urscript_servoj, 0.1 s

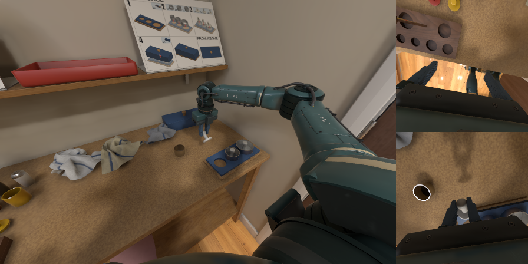R joints 97 53 -101 82 -86 83 -153, 536 -344 143, 6 0 -100, 1 -100 0, 23. L joints 124 69 -108 113 107 -98 44, 388 319 258, 0 0 -100, 0 -100 0, 110. Torso joints 336. Base. Head -32 36. Camera 104 -46 521, 69 -43 -58, -52 -85 0
servoj([1.6934, 0.9323, -1.7570, 1.4239, -1.5072, 1.4434, -2.6698]) # right
rq_move(202) # right
servoj([2.1657, 1.1989, -1.8882, 1.9791, 1.8590, -1.7081, 0.7666]) # left
rq_move(0) # left
set_torso([0.336])
set_base([0.000, 0.000, 0.0000])
set_head([-0.5514, 0.6201])

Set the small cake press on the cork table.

servoj([1.6940, 0.9765, -1.7424, 1.4957, -1.5911, 1.3278, -2.6270]) # right
rq_move(209) # right
set_base([0.000, 0.000, 0.0002])
set_head([-0.5492, 0.6210])
